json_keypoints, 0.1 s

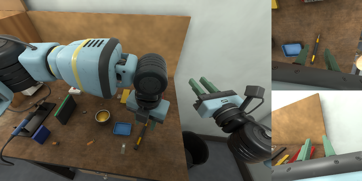R 567 -157 145, 94 35 1, 35 -94 -1, 32. L 444 7 45, 0 0 -100, -30 -95 0, 43. Base. Head 8 45. Camera 236 11 410, 70 10 -71, 14 -99 0
{"right": {"points": [455.0, -198.6, 144.1, 558.5, -132.7, 145.5, 576.5, -181.1, 145.0]}, "left": {"points": [443.5, 7.0, 165.3, 434.4, -22.7, 45.2, 453.1, 37.1, 45.4]}, "base": [0.0, 0.0, 0.000], "head": [0.136, 0.787]}

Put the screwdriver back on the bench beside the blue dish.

{"right": {"points": [454.9, -198.7, 144.3, 558.5, -132.9, 145.7, 576.4, -181.3, 145.2]}, "left": {"points": [442.6, 7.6, 203.3, 430.6, -30.3, 83.2, 454.7, 46.4, 83.4]}, "base": [0.0, 0.1, 0.000]}
